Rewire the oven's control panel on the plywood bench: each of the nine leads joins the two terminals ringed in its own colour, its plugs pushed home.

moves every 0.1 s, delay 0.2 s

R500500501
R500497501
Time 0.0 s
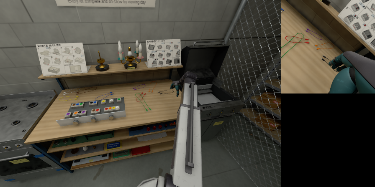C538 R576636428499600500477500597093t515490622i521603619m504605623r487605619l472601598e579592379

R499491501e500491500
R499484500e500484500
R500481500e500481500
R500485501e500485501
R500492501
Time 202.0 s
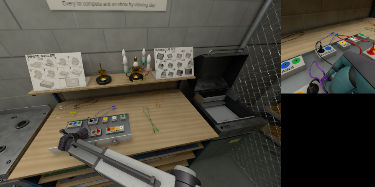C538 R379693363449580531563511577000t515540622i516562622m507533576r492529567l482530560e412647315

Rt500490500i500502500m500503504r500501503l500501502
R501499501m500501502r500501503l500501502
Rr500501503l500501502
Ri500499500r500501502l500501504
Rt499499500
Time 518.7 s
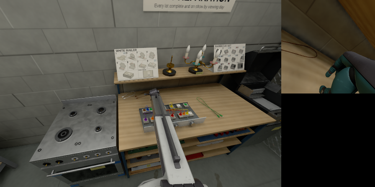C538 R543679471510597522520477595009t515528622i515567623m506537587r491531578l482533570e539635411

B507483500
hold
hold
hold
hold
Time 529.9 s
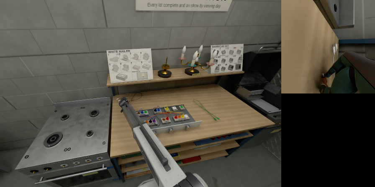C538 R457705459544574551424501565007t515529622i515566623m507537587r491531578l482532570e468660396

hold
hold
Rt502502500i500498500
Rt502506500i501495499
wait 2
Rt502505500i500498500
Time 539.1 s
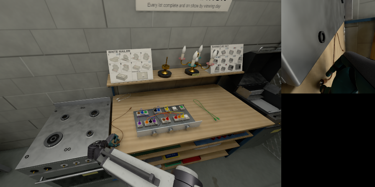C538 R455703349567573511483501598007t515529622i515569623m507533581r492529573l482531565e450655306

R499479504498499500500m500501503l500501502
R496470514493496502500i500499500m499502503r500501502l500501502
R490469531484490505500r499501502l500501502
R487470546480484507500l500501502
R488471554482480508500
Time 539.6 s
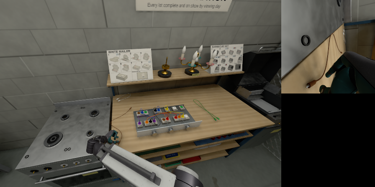C538 R453694353565576508478509597007t515529622i515566623m506535586r492530576l482532568e450647309

R492472557486477510500
R497473558490476511500l500500501
R503473559495477510500
R508474559500478510500
R512477556503480509500l501500501
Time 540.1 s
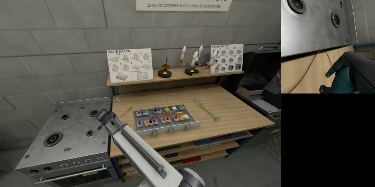C538 R448679382549587508440527576007t515529622i515566623m506536586r491531578l481532570e458627339

R515482550505483507500
R515488540505487506500
R513494529504491504500
R509497518503495502500
R504499508
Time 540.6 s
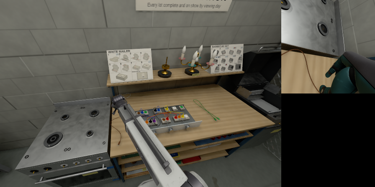C538 R451671405531591526416513553007t515529622i515566623m506536586r491531578l482532570e474621359

hold
hold
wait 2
B499502500
B497506500
B494513500
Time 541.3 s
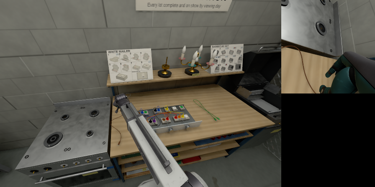C538 R452671407529591528415511552007t515529622i515566623m506536586r491531578l482532570e475621360

B492520500
B489527500
B486532500
B483537500
B482542500
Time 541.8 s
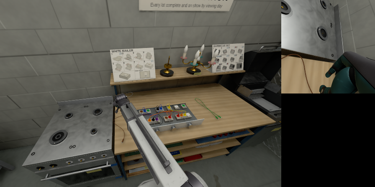C538 R454670406529591528415512551007t515529622i515566623m506536586r491531578l482532570e477620359

B480546499
B479548499
B478549500
B478550500
B479549500
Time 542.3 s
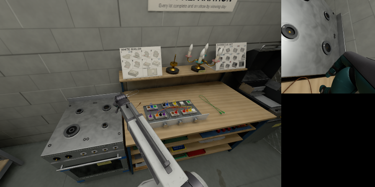C538 R451671408529591528415512551007t515529622i515566623m506536586r491531578l482532570e477621363

B480548500
B480545500
B481542499
B483538499
B486533500
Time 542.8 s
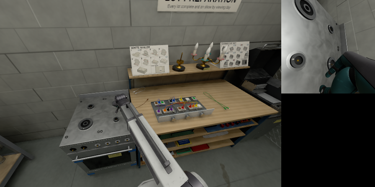C538 R452665409530591528415512552007t515529622i515566623m506536586r491531578l482532570e475615362

B489527500
B491520500
B494513500
B497506500
hold
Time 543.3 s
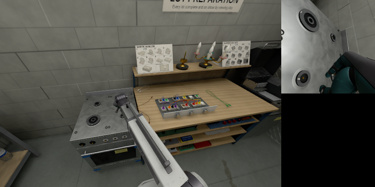C539 R453672409530591528416512553007t515529622i515566623m506536586r491531578l482532570e475622363

hold
hold
hold
R505503515501497501500
R512507531503494502500
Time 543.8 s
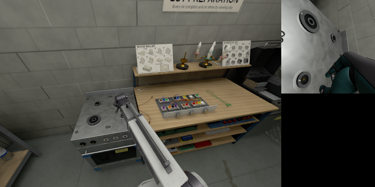C538 R458672411530591528415512551007t515529622i515566623m506536586r491531578l482532570e481622364

R520511545505492502500
R527512554508491502500
R532512557509492503500
R535511556510493502500
R539510554511495501500
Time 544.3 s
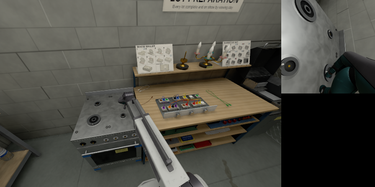C538 R467677432522589540409505541007t515529622i515566623m506536586r491531578l482532570e490627378

R542510552511497501500
R545509549511498500500
R547509546512499499500
R549509543512501498500
R551509541511502497500
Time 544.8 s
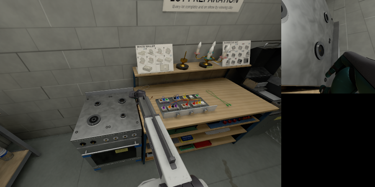C538 R491682463518579559406495534007t515529622i515566623m506536586r491531578l482532570e514639402

R553509538510503497500
R555509536510504497500
R557509532510504496500
R557510529509505495500
R552512524508505495500
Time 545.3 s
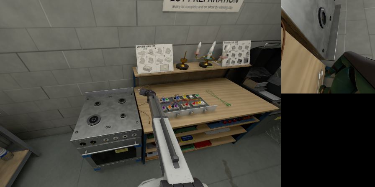C538 R520687483526565572408494538007t515529622i515566623m506536586r491531578l482532570e535649415

R543515518506504496500
R526518511504503497500
R511518505
R502513501
hold
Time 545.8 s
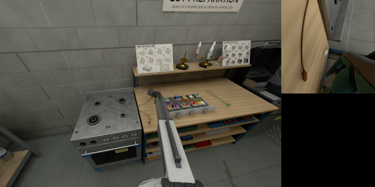C538 R539694492534556575410495544007t515529622i515566623m506536586r491531578l482532570e547657420

hold
hold
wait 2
R500500499
hold
hold
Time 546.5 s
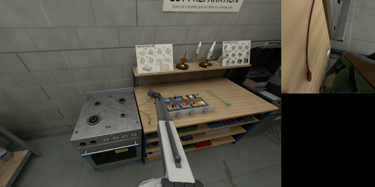C538 R539696492534556575410496544007t515529622i515566623m506536586r491531578l482532570e547660419

hold
R499507500500502500500
R499515500500505500500
R500518501500506500500
R501518501499506500500
R500515500
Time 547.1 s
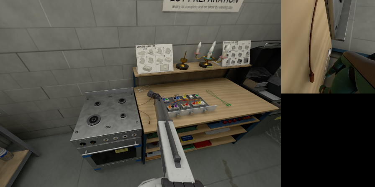C538 R539700491537556574412496548007t515529622i515566623m506536586r491531578l482532570e545665419

R499511500500501500500
R500508500
R500506500
R500505500
R500505501
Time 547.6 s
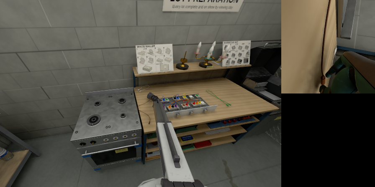C538 R539707491541557572414496552007t515529622i515566623m506536586r491531578l482532570e543670419

hold
R500502501
Rt503500500
Rt504500500
Rt503502500i500498500
Rt503505500i501495499
hold
Rt503506500
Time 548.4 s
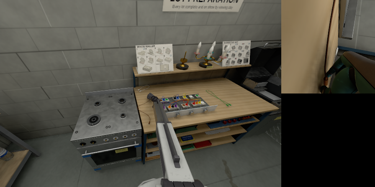C538 R539708491541556572414496552007t512529622i515566623m506536586r491531578l482532570e543671419

Rt503506500i500502501
hold
Rt503506500
Rt503506500i500499500
Rt502506499i500496499
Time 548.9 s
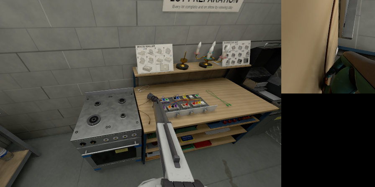C538 R539708491541556572414496552000t512535622i516564622m506536586r491531578l482532570e543671419

Rt502507499i500495499
Rt503507499
Rt503505498i500499500
Rt504511495i501492498m501498497r500499497l501500498
Rt505517492i503485496m501498496r501499496l502499496
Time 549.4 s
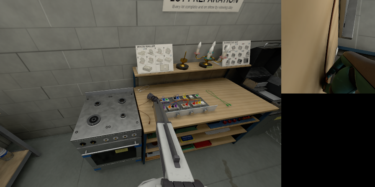C538 R539708491541556572414496552000t512538623i516562622m506537587r491531578l482532570e543671419

Rm501498496
R500500500t504516493i502485496m500498496r500499496l502499496
R500499500t503516493m500498496r500499496l501499496
R500496500i502484495m500498496r500499496l501499496
R500493500t502512496i501490498m500498496r500499496l501499496
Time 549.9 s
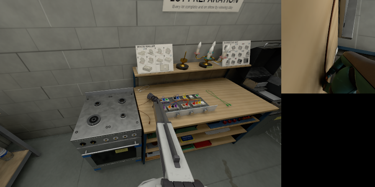C538 R539708491541556572414496552000t514540621i516561622m506536584r492530574l483531565e543670419

R500492500t502508498i501495499m500499496r500499496l501500497
R500492501m500499496r500499496
R500495501m500499496r500499496l500501499
Rt501509497m500499496l500501499
R500500500m500499496r500500497
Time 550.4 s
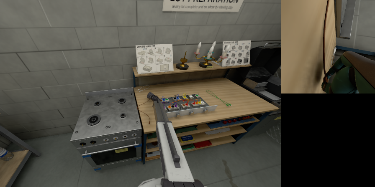C538 R539704491540557572414496552000t514538622i516561622m506534579r492528569l484530560e543667419

Rm500499496
Rm501499496r500501498
R500503500
R500507500
R500508501
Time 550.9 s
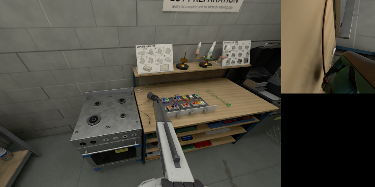C538 R539704491540557572414496552000t513538622i516561622m507533574r492528567l483531558e543667419

R500506501
R500504500
R500503500
hold
hold
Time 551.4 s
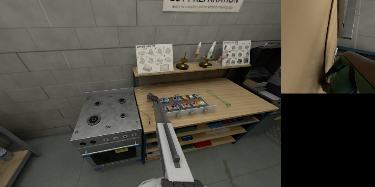C538 R539708491541557572414496552000t513538622i516561622m507533573r492529567l483531558e543670419

hold
Rt500504498i500497499
Rt501500500i500499500r500500501
Rt500499500i500501500r500500501
Rr500500499
Rt500499500i500501500r500500499
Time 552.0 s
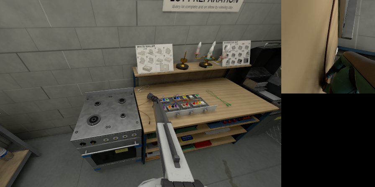C538 R539708491540557572414496552000t513537623i516561622m507533573r492529567l483531558e543670419

Ri500501500
Rt500495500i499505501m500500501r499500500
Rt501492500i499507501m499501507r500500503l500499504
Rm499502510r500500505l500499506
Rt502496499i500502500m499502509r500500505l499501508
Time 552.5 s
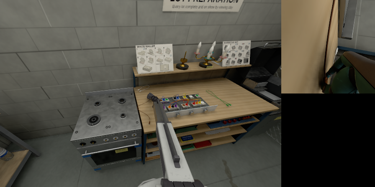C538 R539708491540557572414496552000t513534623i516565623m507533573r492529567l483531559e543670419

Rt502498499i500499500m500502507r499501503l499501507
Rt503499500i500497500m500501503r499501503
R501493500t503499500i500498500m500501503l500501504
R501479500m500501502r500501502
R501472500t501500500r500501502
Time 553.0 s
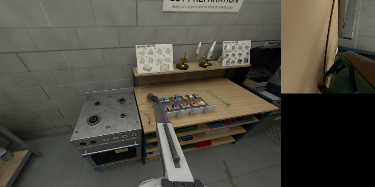C538 R539707491540557572414496552007t514529622i515567623m507535584r492529575l482531567e543670419

R502477499500501500500t499500500l500501502
R503485500t499501500r500501501
R502494500
hold
hold
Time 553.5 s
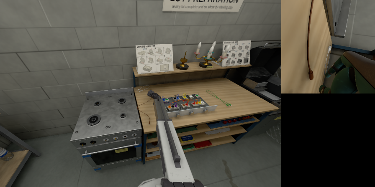C538 R540697491541557572415496552007t515529622i515566623m507536586r492531578l482532570e544661419

R500507500
R500514500
R500517500
R500517500
R499514500
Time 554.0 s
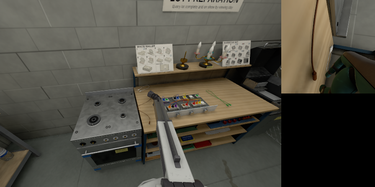C538 R540701491541556572415496552006t515529622i515566623m507536586r492531578l482532570e544665419

R499511500
R500508500
R500506500
R500505501
R500505501
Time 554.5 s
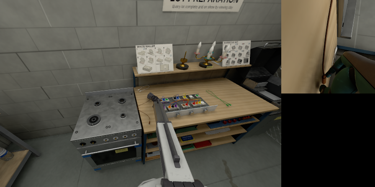C538 R540707491541556572415496552006t515529622i515566623m507536586r492531578l482532570e544670419

hold
hold
R500502501t503499501
Rt504499501
Rt503501501i500498500
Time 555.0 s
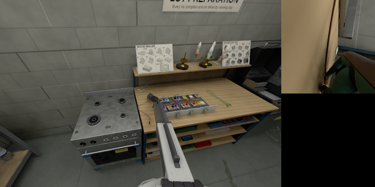C538 R540708491541556572415496552006t512530622i515566623m507536586r492531578l482532570e543671419

Rt503504500i501495499
Rt503505500
Rt503506500
Rt503506500i500501500
Ri500502501
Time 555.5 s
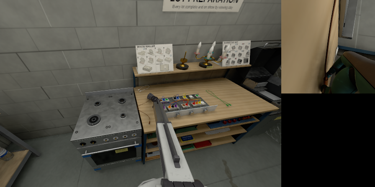C538 R540708491541556572415496552003t512532622i516563622m507536586r492531578l482532570e543671419

Rt503506500
Rt503506499
Rt503506500i500499500
Rt503506499i501496499
hold
